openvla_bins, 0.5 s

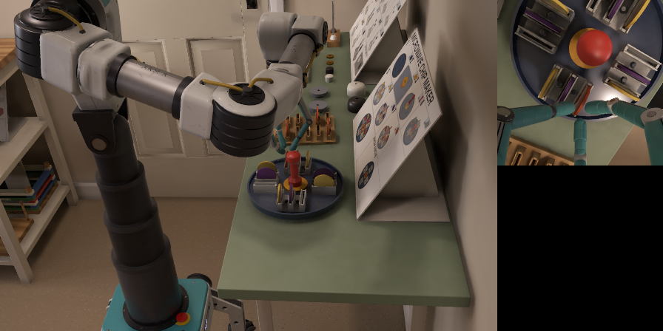R 89 -45 1360, 10 81 58, -98 -2 19, 14, tips 0 -14 200, 11 7 200, -11 7 200. Base. Camera 1680, -9 -82 -57

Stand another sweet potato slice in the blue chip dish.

132 72 197 145 117 116 22 128 128 128 128 128 128 128 128 128 128 128 128
